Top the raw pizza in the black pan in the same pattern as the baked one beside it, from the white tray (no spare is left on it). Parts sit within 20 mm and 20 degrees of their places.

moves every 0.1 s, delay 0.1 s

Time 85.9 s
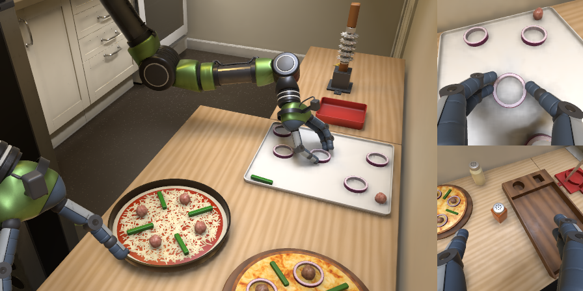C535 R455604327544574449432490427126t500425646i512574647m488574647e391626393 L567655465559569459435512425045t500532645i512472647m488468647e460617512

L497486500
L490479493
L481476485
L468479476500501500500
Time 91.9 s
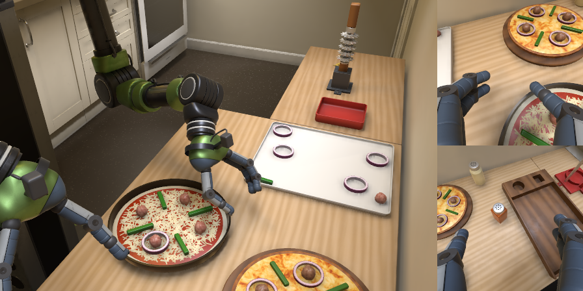C535 R455604327544574449432490427126t500425646i512574647m488574647e391626392 L517642409559568457433512427060t500539645i512462646m488461647e434625501

L558502527
L558502527499499499500
L559502527499499499500
L559503526499498499500
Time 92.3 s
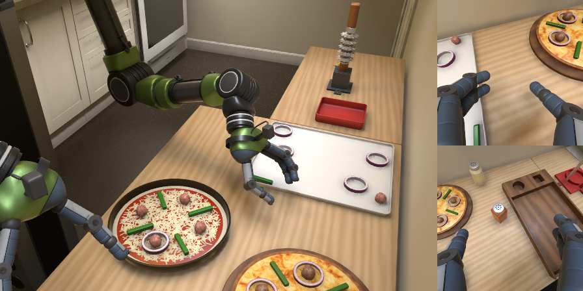C535 R455604327544574449432490427126t500425646i512574647m488574647e391626392 L541643419561567457434512426060t500539645i512462646m488461647e444622500

L558504526
L558504527500499499500
L558505527500499499500
L558505526
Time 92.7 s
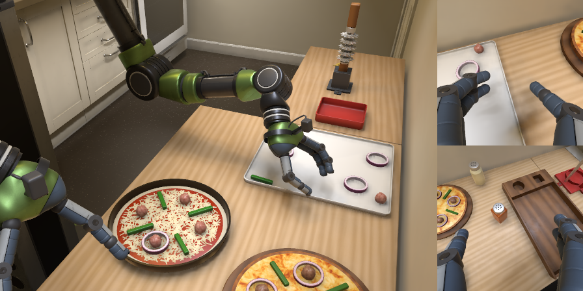C535 R455604327544574449432490427126t500425646i512574647m488574647e391626393 L560645427562566457435512425060t500539645i512462646m488461647e458616499

L555506525500499499500
L550505523500499499500
L540505519
L529503514
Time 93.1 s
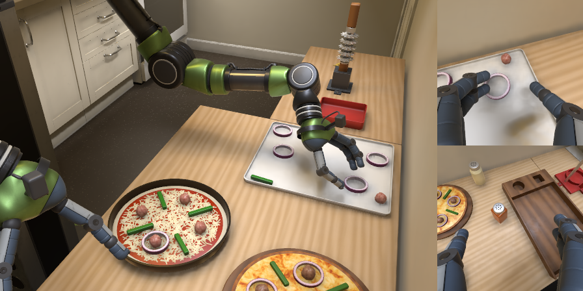C535 R455604327544574449432490427126t500425646i512574647m488574647e391626393 L578647435562566458436513424060t500539645i512462646m488461647e472607499

L516501509
hold
hold
hold
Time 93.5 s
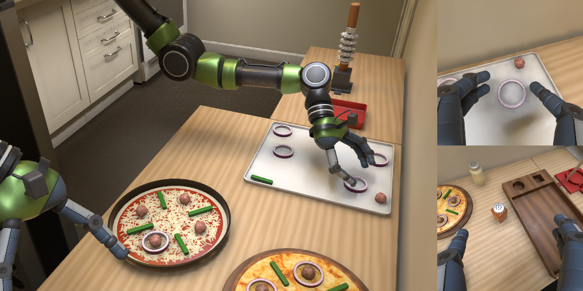C535 R455604327544574449432490427126t500425646i512574647m488574647e391626393 L583648437563566458436513424060t500539645i512462646m488461647e476604499

hold
hold
hold
L499499500
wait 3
L499507501
L499513501
L499517501
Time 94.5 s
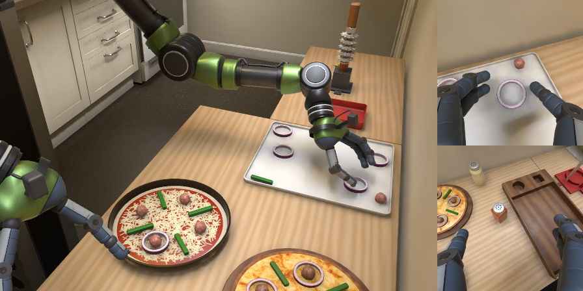C535 R455604327544574449432490427126t500425646i512574647m488574647e391626393 L582649437563566458436513424060t500539645i512462646m488461647e476604499

L500515500
L499512500
L499508500
hold
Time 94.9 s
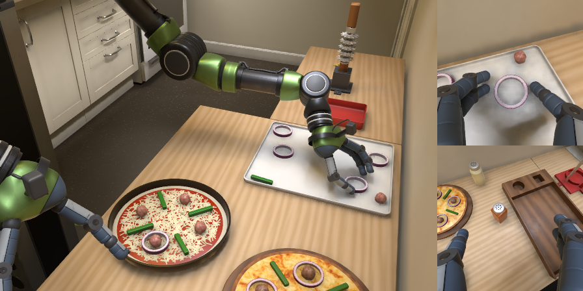C535 R455604327544574449432490427126t500425646i512574647m488574647e391626393 L583655437563566458436513424060t500539645i512462646m488461647e477603499

hold
hold
Lt500496500i500504500m500504499
Lt500488500i500512500m500512499
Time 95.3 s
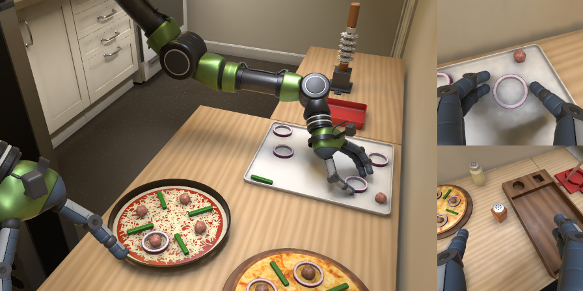C535 R455604327544574449432490427126t500425646i512574647m488574647e391626393 L583655437563565458436512424059t500538645i512462646m488462647e477603499

Li500512500m500512500
Lt500488500i500512500m500512500
Lt500499500i500499500m500502500
Lt500499499i500497500m500503499
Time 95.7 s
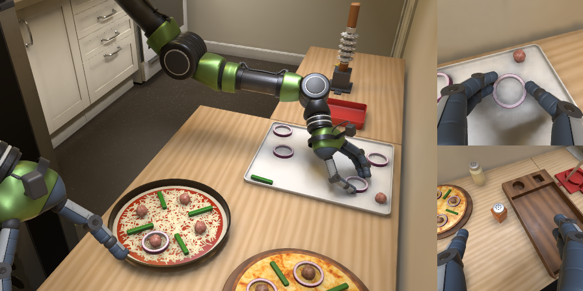C535 R455604327544574449432490427126t500425646i512574647m488574647e391626393 L583655437563565458436513424043t500531646i512474647m488467648e477603499

L499501502
L499494502t500495499i500503499m500508498
L497486501m500508499
L489478497500504500500
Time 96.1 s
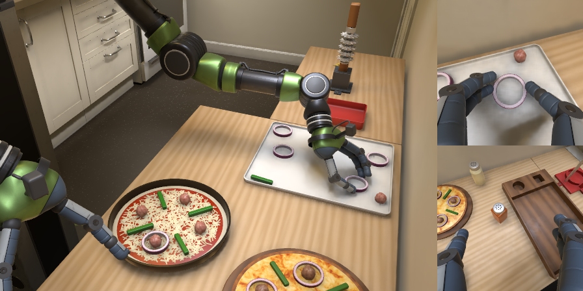C535 R455604327544574449432490427126t500425646i512574647m488574647e391626393 L583653437563566458436513424044t500531645i512473646m488467647e477603499

L479475492500509500500
L465478486500515500500
L454482482500518500500
L446486478500521500500
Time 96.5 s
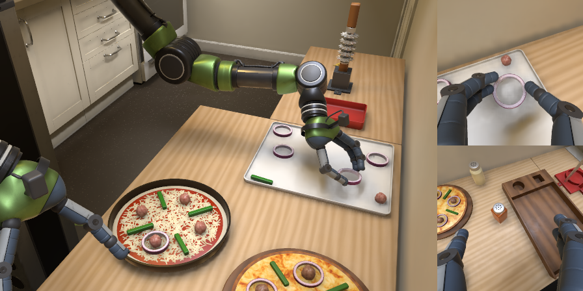C535 R455604327544574449432490427126t500425646i512574647m488574647e391626393 L572646433556566449425513435043t500531645i512474646m488468647e472607499

L442489477500521500500
L441492476499521500500
L441495476499521500500
L441496476500520500500
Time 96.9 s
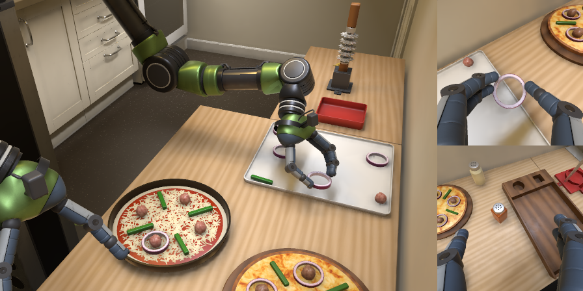C535 R455604327544574449432490427126t500425646i512574647m488574647e391626393 L551643424542565437411513455043t500531645i512474646m488468647e464613499

L441497475500520501500
L441499475500519501500
L441500475500518500500
L441501476500517500500
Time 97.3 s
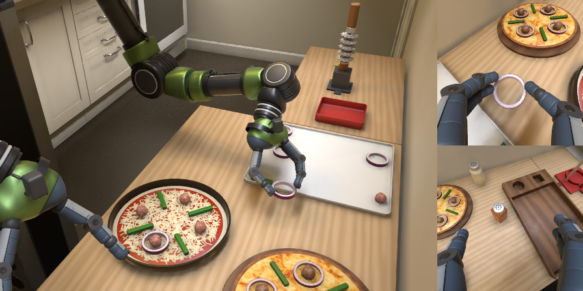C535 R455604327544574449432490427126t500425646i512574647m488574647e391626393 L527642413524566429403513480042t500531645i512474646m488468647e456616497

L441501476499517500500
L441503476499516501500
L441504476500515501500
L444505477500513500500
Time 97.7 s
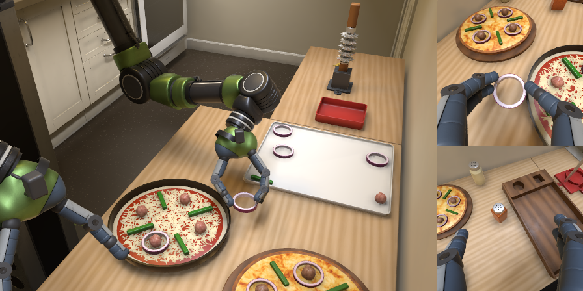C535 R455604327544574449432490427126t500425646i512574647m488574647e391626393 L509643405511566425401513496042t500531645i512474646m488468647e449619495

L449506479500511500500
L458506483500508500500
L469504488
L482502494
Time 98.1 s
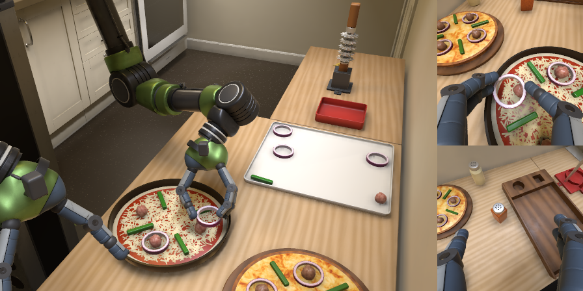C535 R455604327544574449432490427126t500425646i512574647m488574647e391626392 L492646398503566425401513507042t500531645i512474646m488468647e443621494

L492501498499501501500
hold
hold
L500499501
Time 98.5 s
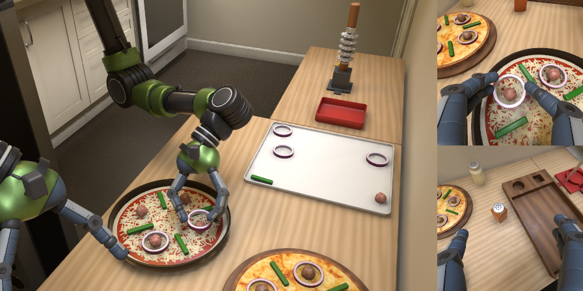C535 R455604327544574449432490427126t500425646i512574647m488574647e391626393 L491646398502566425401512508042t500531645i512474646m488468647e442622494

hold
hold
L500506502
L501512502
L500516502
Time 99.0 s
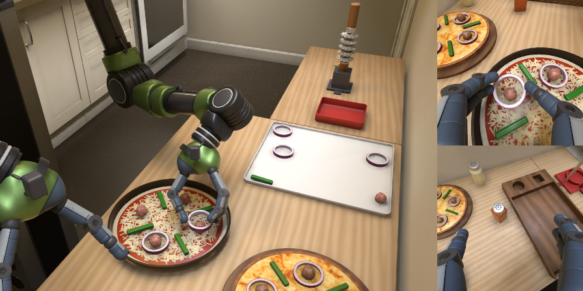C535 R455604327544574449432490427126t500425646i512574647m488574647e391626392 L491648398502566425401512508042t500531645i512474646m488468647e442622494

L500514502
L499511502
L500507502t500497500m500505499
Lt500499500m500502500
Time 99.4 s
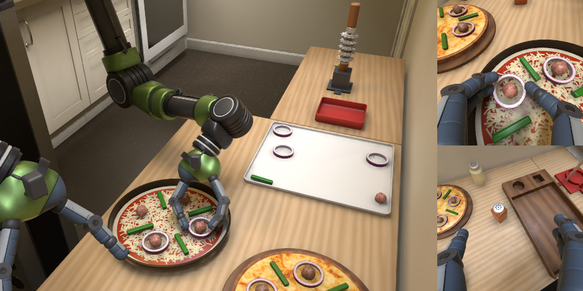C535 R455604327544574449432490427126t500425646i512574647m488574647e391626392 L491652398502565424401512508043t500531645i512474646m488468647e442622495

L500499501t500501500i500499500m500499500
L499497501t500502500i500498500m500498500
L499495501t500503500i500496500m500497500
L499490501t500504500i500495500m500496500
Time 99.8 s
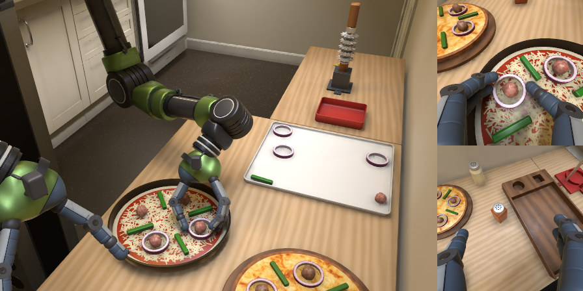C535 R455604327544574449432490427126t500425646i512574647m488574647e391626393 L491652398502566424401512508047t500533645i512473646m488466647e442622495

L500483502i500493501
L504479508500495499500t500505500i500491501m500497500
L509479516501490499500
L515484525501484500500
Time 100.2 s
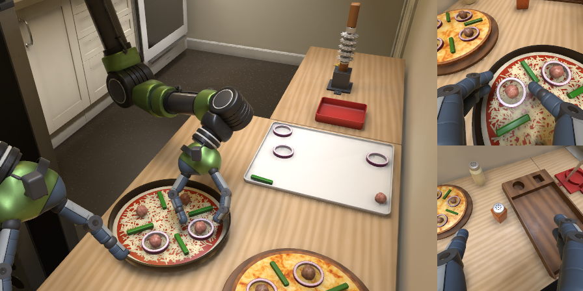C535 R455604327544574449432490427126t500425646i512574647m488574647e391626393 L493645401508566425401513500059t500539645i512463647m488462647e441622496

L520487532501481500500
L524491537500478500500
L527493540500477500500i500499500
L528495541501477500500
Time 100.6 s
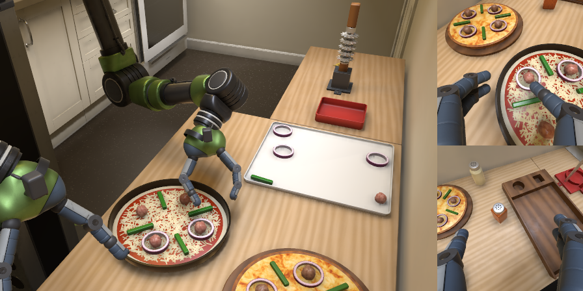C535 R455604327544574449432490427126t500425646i512574647m488574647e391626393 L501642412525567430403513478060t500539645i512462647m488462647e436625503

L529497542501477501500
L529499544501477501500
L530500545501477500500
L531502546501477500500
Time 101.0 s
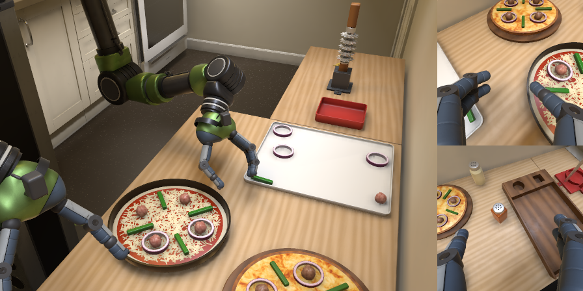C535 R455604327544574449432490427126t500425646i512574647m488574647e391626392 L512642428542568440413512452060t500539645i512462647m488462647e431627509

L533502547501476500500
L534504549501476500500
L535504551500477500500
L536506552500478500500
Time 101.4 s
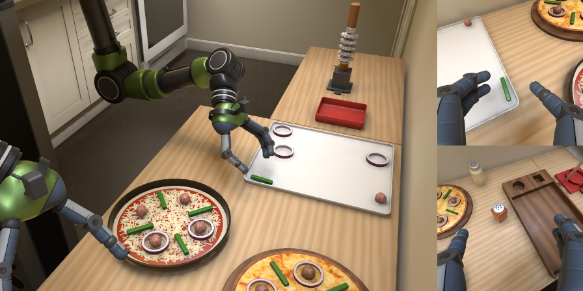C535 R455604327544574449432490427126t500425646i512574647m488574647e391626392 L525643445557569455430512429060t500539645i512462647m488462647e428628513

L537507552501479500500
L536508550501481501500
L533508546501484500500
L526507538500489500500
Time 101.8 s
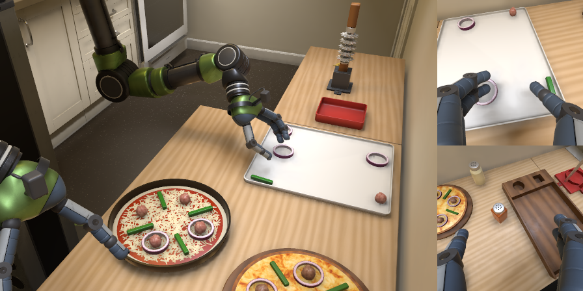C535 R455604327544574449432490427126t500425646i512574647m488574647e391626392 L538646463565569470449512415060t500539645i512462647m488462647e430628514

L519506528500493500500
L510503517500496500500
hold
hold
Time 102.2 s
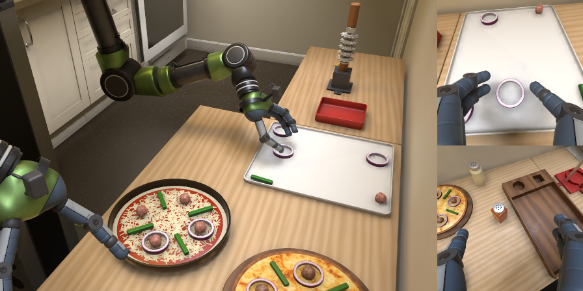C535 R455604327544574449432490427126t500425646i512574647m488574647e391626392 L544648471567569474454512412060t500539645i512462647m488462647e431627515

hold
hold
L500507500
L500514500
L499517500
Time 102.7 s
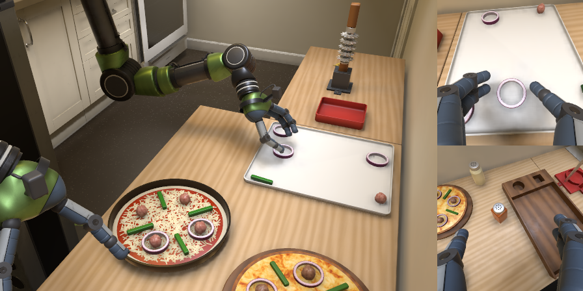C535 R455604327544574449432490427126t500425646i512574647m488574647e391626393 L544650471567569475454512412060t500539645i512462647m488462647e431627515

L499515501
L499512501
L499508501
L499505500
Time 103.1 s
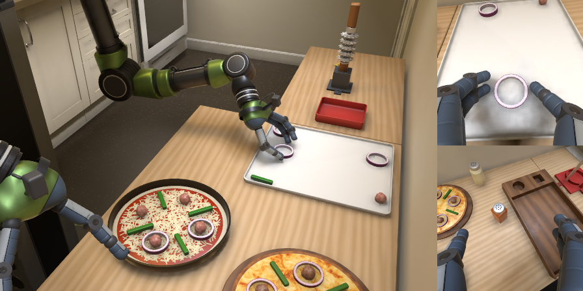C535 R455604327544574449432490427126t500425646i512574647m488574647e391626392 L544655471567569475454512412060t500539645i512462647m488462647e430628515

hold
hold
L499502501t500496501i500504500m500505500
Lt500488501i500512500m500512500
Lt500488500i500512500m500512499
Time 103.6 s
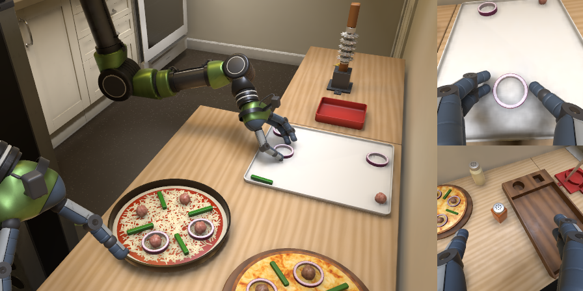C535 R455604327544574449432490427126t500425646i512574647m488574647e391626393 L544655470567569474454511412056t500537646i512464647m488464647e430628515

Lt500488500i500512500m500512500
Lt500498499i500499499m500503499
Lt500498498i500497499m500504498
L500501501m500504498
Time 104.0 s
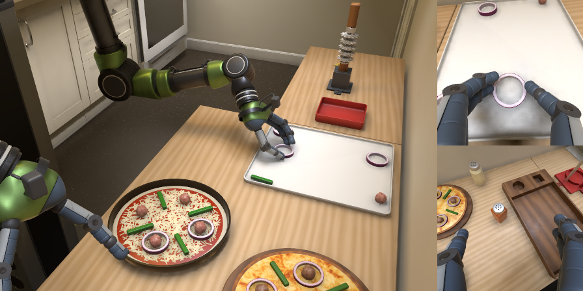C535 R455604327544574449432490427126t500425646i512574647m488574647e391626392 L544655471568569474454512412045t500532646i512472646m488467647e430628515

L499494501t500495499i500501500m500507499
L497486500
L490478494
L480475486
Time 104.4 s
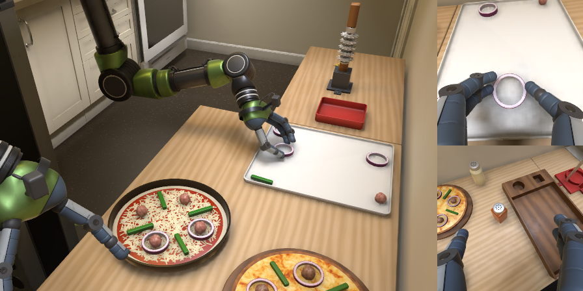C535 R455604327544574449432490427126t500425646i512574647m488574647e391626392 L543652470567569475454512412044t500531645i512473646m488467647e430628515

L466478477500501500500
L456481469
L449486465
L446489462500501500500
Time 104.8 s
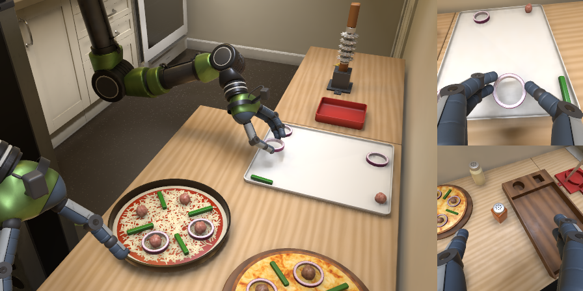C535 R455604327544574449432490427126t500425646i512574647m488574647e391626392 L529644460567570474454512412043t500531645i512473646m488468647e421629516

L445493462500502500500
L445495462
L445496462
L445497461499501500500
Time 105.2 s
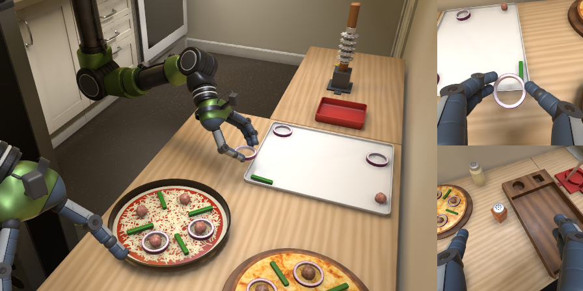C535 R455604327544574449432490427126t500425646i512574647m488574647e391626392 L512642448567570474453513413043t500531645i512473646m488468647e412629520

L445499461
L445500462499502500500
L445501462
L444502462
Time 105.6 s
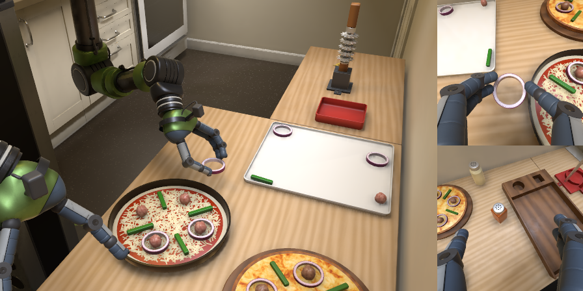C535 R455604327544574449432490427126t500425646i512574647m488574647e391626392 L493642434567569473452513413043t500531645i512473646m488468647e409628525

L444503461
L445504462
L448505463
L452506467500502501500
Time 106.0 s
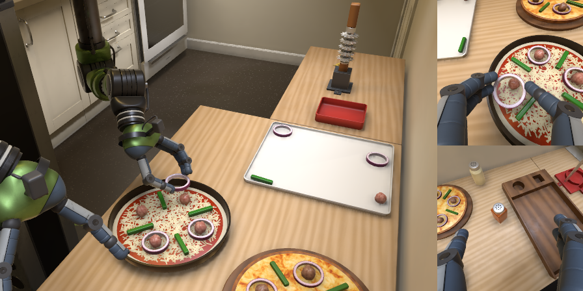C535 R455604327544574449432490427126t500425646i512574647m488574647e391626392 L473643420567569473452513413043t500531645i512473646m488468647e412629525

L461506473
L471505481
L483502489
hold
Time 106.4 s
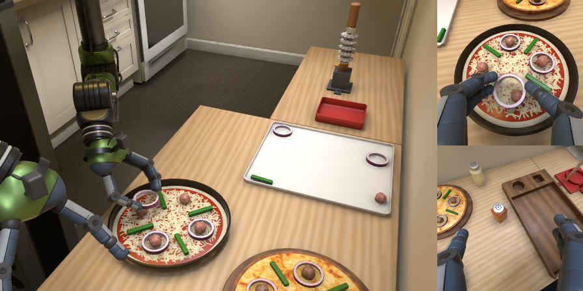C535 R455604327544574449432490427126t500425646i512574647m488574647e391626392 L460646410566570472450513414043t500531645i512473646m488468647e414629522

L498499500499500500500
hold
hold
L500506502
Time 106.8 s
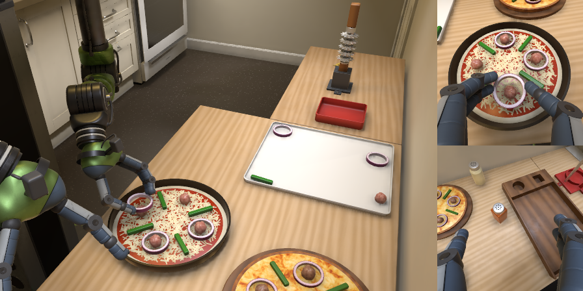C535 R455604327544574449432490427126t500425646i512574647m488574647e391626392 L459646410566569472450512414043t500531645i512473646m488468647e414629522

L500513502
L500517502
L499515502
L499511502
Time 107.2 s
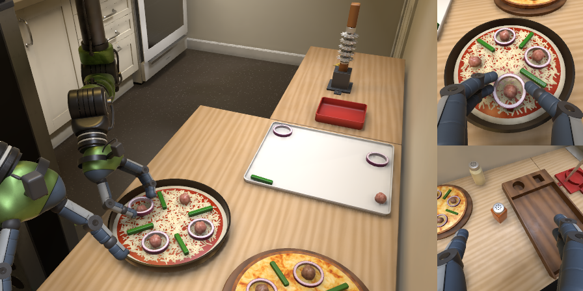C535 R455604327544574449432490427126t500425646i512574647m488574647e391626392 L459650410566569472450512414043t500531645i512473646m488468647e414629523

L499507501t500497500m500506499
Lt500499500m500502500
Lt500501500i500499500m500499500
L500497501t500502500i500497500m500498500
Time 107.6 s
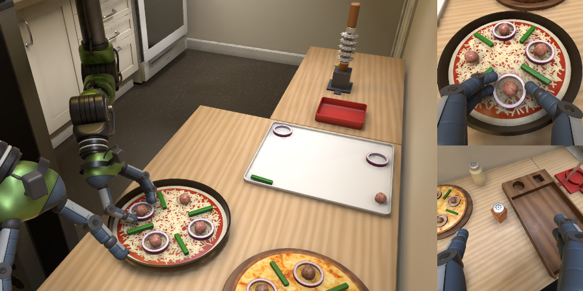C535 R455604327544574449432490427126t500425646i512574647m488574647e391626392 L459652410566569472450512414044t500531646i512473646m488467647e414629524

L500495501t500503500i500496500m500497500
L499489501t500504500i500495500m500496500
L501484502i500494500
L512481506500498500500t500505500i500492500m500497500
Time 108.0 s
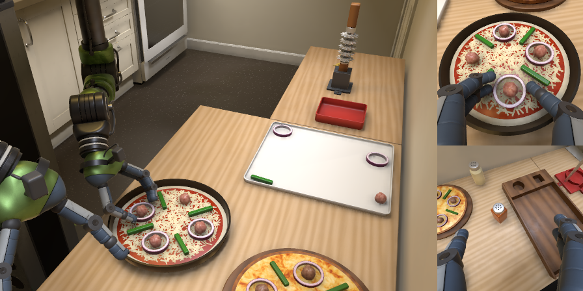C535 R455604327544574449432490427126t500425646i512574647m488574647e391626392 L459650410566569471450512414051t500535646i512469646m488464647e414629523

L526481511500497500500
L541484516500495499500
L551487519500495499500
L558491522500494499500
